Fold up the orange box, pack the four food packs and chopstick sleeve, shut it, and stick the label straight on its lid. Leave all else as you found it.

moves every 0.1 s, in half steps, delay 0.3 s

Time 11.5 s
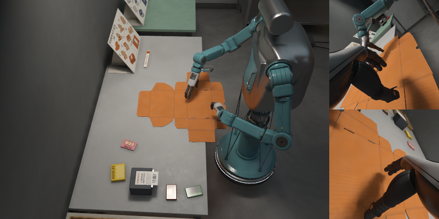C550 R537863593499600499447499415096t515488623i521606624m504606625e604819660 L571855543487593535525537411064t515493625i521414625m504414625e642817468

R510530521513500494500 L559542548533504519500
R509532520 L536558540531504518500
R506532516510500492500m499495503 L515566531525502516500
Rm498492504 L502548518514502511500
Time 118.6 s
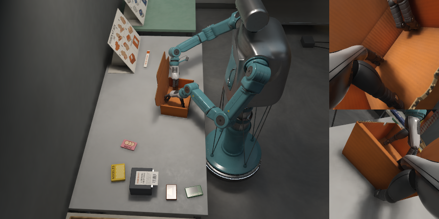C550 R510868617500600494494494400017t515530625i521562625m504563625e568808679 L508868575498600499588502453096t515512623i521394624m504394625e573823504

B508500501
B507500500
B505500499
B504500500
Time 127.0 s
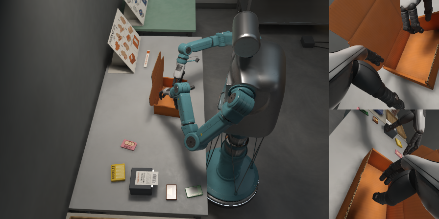C550 R514841589498600497453496412032t515524625i521571625m504571625e587798647 L499833544500600500570500428096t515512623i521394624m504394625e530816463

hold
hold
hold
hold
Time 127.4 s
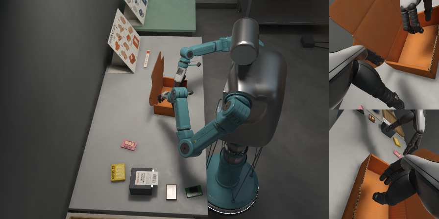C550 R515841582498600497449496414032t515524625i521571625m504571625e591798636 L497833538500600500566500425096t515512623i521394624m504394625e524816455

hold
hold
R500500507500502500500 L499502494500498500500m500501500
R499500535499508502500 L491506466500488500500t500495501i500506501m500507500
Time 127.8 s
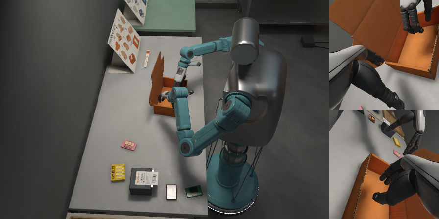C550 R515841583497600497449496414032t515524625i521571625m504571625e591798636 L497833539500600500566500425096t515512623i521394624m504394625e525816456

R496500569496518502500 L484514433500478500500t500489501i500511501m500512500
R493500596495524504500 L479518408500468500500t500492501i500507500m500511500
R494500608495528504500 L475522398500464500500t500494500i500504500m500505500
R494500613497528505500 L471522393499462502500t499496500i500502500
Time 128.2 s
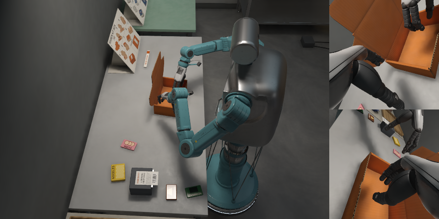C550 R515841586497600497447496415032t515524625i521571625m504571625e592798637 L497833536500600500568500427096t516511623i521396625m504396625e525816453

R493502614497528505500 L472522392499464502500t500485501i500510501m500505500
R493502614496530507500 L476520389500464500500t500496500i500503500m500502500
R494500613494530506500 L481520390500466500500t500502500i500499500m500500501
R494500613495528504500 L490516391499470502500m500498500
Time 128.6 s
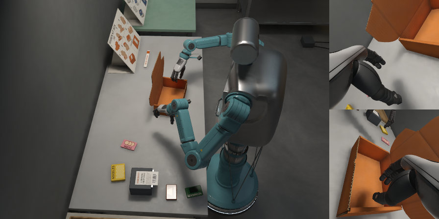C550 R513841607493600494432491427032t515524625i521571625m504571625e601793642 L492837515499600500584501446080t515501624i521405625m504406625e532817437

R493500610497528505500 L498514389499474502500e545456412
R493504596498524503500 L506508387500480500500e549438406
R492508576498518503500 L515504388500484500500
R494506542 L519502393500488500500
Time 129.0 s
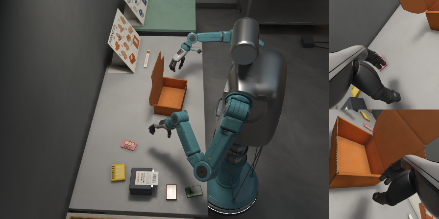C550 R512841631488599492419485443032t515524625i521571625m504571625e606791643 L488841492499600500595501468075t515498625i521407626m504407626e542813420

R497502515 L522502400498490499500
L520500406498490499500e564430446
L522500407500490500500e586460467
L524502401498490499500e598476480
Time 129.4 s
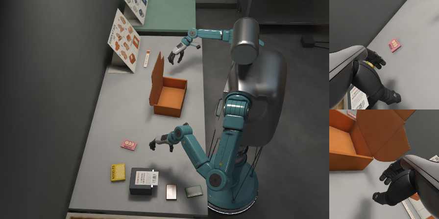C550 R510842647484598491413482455032t515524625i521571625m504571625e604791643 L490842469498600501598502480077t515499625i521407626m504407625e553797400

L524502394497488501500
L522506388497488501500e607500507
L521514390497488501500e602524526
L518530414498488499500e579548539
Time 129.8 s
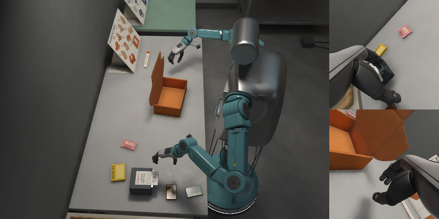C550 R510842647484598492413482455032t515524625i521571625m504571625e604791643 L494842449499600501599501486077t515499625i521407626m504407625e569786392

R500500500 L510552454500490500500e546552539
L503554488
L500530500
hold
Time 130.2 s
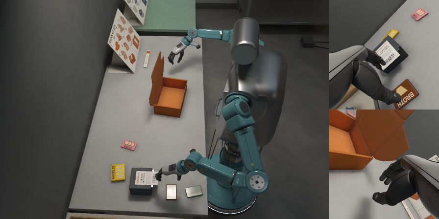C550 R510842647484598492413482454032t515524625i521571625m504571625e604791643 L499845428498600500600502495077t515499625i521407626m504407625e590790396

L500500500
hold
L500504500
L502522497500498500500
L506546494500496500500
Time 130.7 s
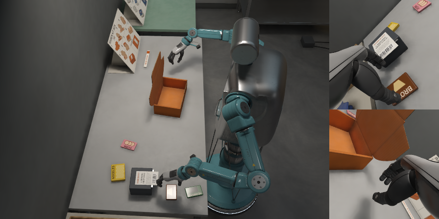C550 R510842647484598492413482454032t515524625i521571625m504571625e604791643 L499852426498600500600502497077t515499625i521407626m504407625e592795399

L507560493
L507562493500498500500
L503556495
L501546498
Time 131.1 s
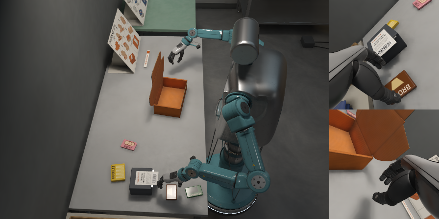C550 R510842647484598492413482454032t515524625i521571625m504571625e604791643 L500857426498600500600502498077t515499625i521407626m504407625e592797401

L500526500
hold
hold
Lt500499500i500501500m500502500
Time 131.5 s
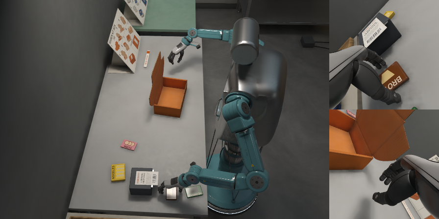C550 R510842647484598492413482454032t515524625i521571625m504571625e604791643 L500869425498600500600502499077t515499625i521407626m504407625e593801404

Lt500497500i500504500m500505500
Lm500505500
Lt500496500i500504500m500505500
L500502500i500504500m500505500
Lt500495500i500504500m500505500
